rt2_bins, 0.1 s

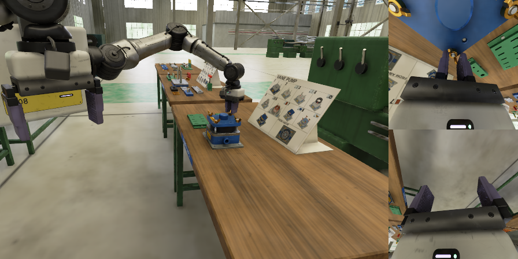R 519 -76 1130, 0 0 -100, 0 -100 0, 94. L 270 698 948, -1 2 -100, -100 -4 1, 20. Camera 911 -175 1256, -66 66 -36, 70 72 2

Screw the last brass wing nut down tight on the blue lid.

0 128 128 128 128 128 128 0 127 130 128 129 128 130 217
